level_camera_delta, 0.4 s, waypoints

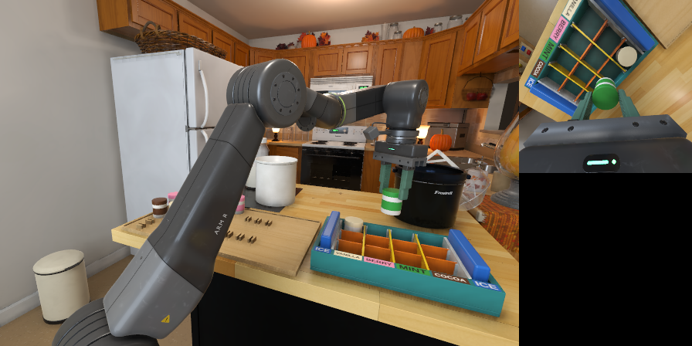R 335 176 600, -1 100 0, -36 -1 93, 46. Base. Camera 337, 0 22 98, 100 -2 0

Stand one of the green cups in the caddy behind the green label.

R535520486500500499497 B500500500
